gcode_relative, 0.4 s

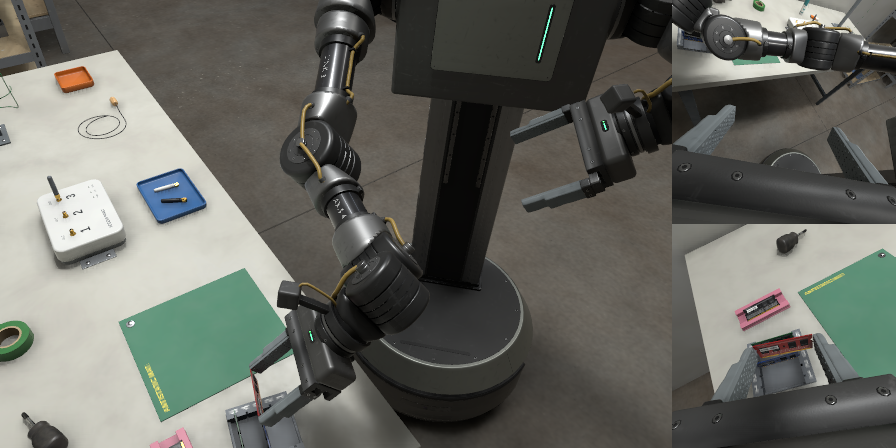R 750 -237 81, 35 -65 -67, -88 -47 0, 67. L 454 50 262, 0 -82 -57, -96 -16 22, 110. Camera 1099 -68 708, -72 -16 -67, -22 98 0

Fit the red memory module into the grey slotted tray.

T1 G91 G1 X5.9 Y18.1 Z-6.7 A-8.4 B-4.4 C3.1 S64.6
